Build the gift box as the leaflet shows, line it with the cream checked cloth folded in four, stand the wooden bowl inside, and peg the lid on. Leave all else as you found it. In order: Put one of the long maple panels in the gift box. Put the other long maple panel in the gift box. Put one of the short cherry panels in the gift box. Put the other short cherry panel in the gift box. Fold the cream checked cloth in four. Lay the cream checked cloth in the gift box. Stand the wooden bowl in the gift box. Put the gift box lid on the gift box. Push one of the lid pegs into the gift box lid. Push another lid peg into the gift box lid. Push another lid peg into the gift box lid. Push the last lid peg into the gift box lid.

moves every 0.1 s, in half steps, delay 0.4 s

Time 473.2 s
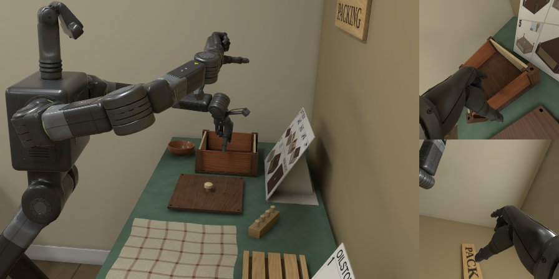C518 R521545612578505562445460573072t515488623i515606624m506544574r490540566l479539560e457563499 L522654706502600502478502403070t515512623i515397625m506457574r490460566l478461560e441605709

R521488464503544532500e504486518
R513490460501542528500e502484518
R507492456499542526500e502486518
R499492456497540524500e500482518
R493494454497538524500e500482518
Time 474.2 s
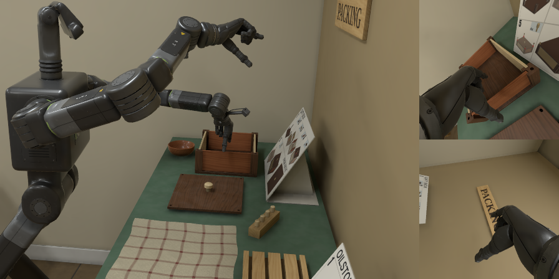C518 R534542594585553500536443574072t515488623i515606624m506544574r490540566l479539560e459557507 L522654706502600502478502403070t515512623i515397625m506457574r490460566l478461560e441605709

R477552457527538551500
R475556461527538553500e500500502
R473554467527536549500e500498502
R471546471523534545500
R471538475519530540500
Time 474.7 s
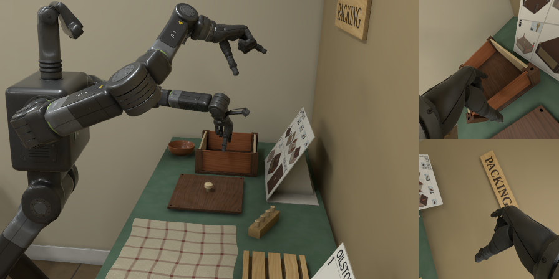C518 R529551581555582484576458549072t515488623i515606624m506544574r490540566l479539560e459555509 L522654706502600502478502403071t515512623i515397625m506457574r490460566l478461560e441605709

R474530479515526534500
R478524483513522526500
R480518486509518522500e498498498
R484512488506514516500
R488506492504510510500
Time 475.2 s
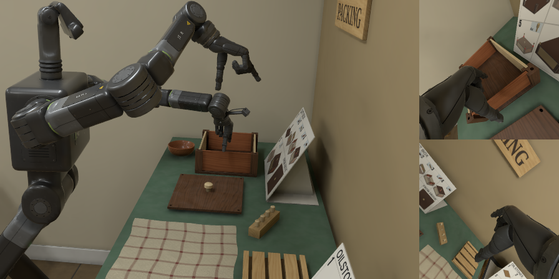C518 R521563575519598493597483519072t515488623i515606624m506544574r490540566l479539560e459555509 L522654706502600502478502403071t515512623i515397624m506457574r490460566l478461560e441605709

R494502494502504506500
hold
R498498498
hold
hold
